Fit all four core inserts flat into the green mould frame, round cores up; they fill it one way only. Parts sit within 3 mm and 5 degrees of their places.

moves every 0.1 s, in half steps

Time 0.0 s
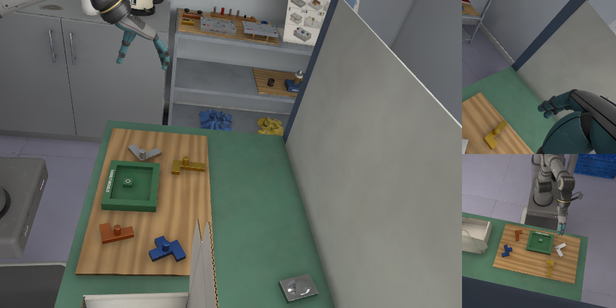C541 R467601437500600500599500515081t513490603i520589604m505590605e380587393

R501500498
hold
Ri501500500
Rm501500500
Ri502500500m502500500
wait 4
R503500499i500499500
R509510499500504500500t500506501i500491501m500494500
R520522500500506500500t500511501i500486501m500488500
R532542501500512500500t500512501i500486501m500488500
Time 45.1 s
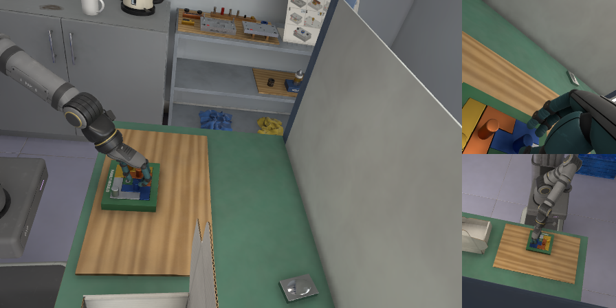C541 R470666407505600503596496472027t512519604i521557606m505558606e368599428

R503428499493500510500t500485500i499516500m500516500
R503416499t500491500i499510500m500510500
R501408498498500504500
R501420498
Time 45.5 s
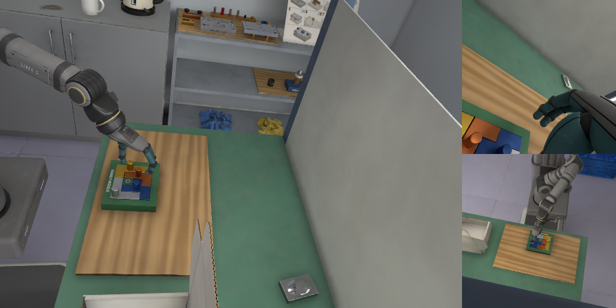C541 R470652407501600500596499473055t512505605i520573605m505573605e368601430

R501440498
R501468498
R503486499
hold
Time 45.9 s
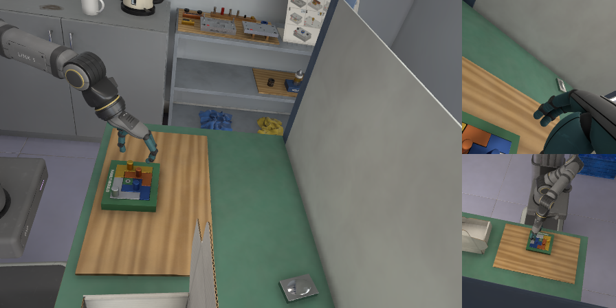C541 R470644407501600500596499473056t512505604i520573605m505573605e368601430

hold
R501500498
hold
hold
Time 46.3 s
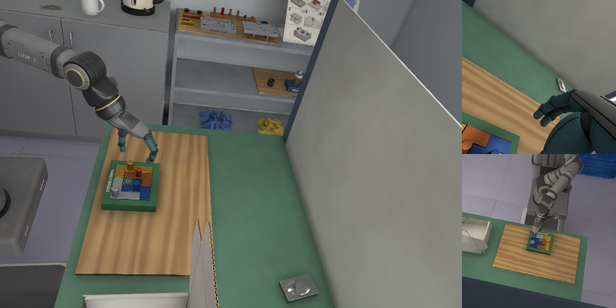C541 R470644407500600500596500472056t512505604i520573605m505573605e368601430

hold
hold
hold
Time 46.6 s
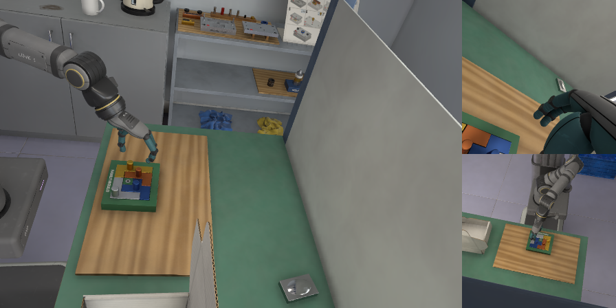C541 R470644407500600500596500472056t512505604i520573605m505573605e368601430

hold
hold
hold
hold
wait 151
done
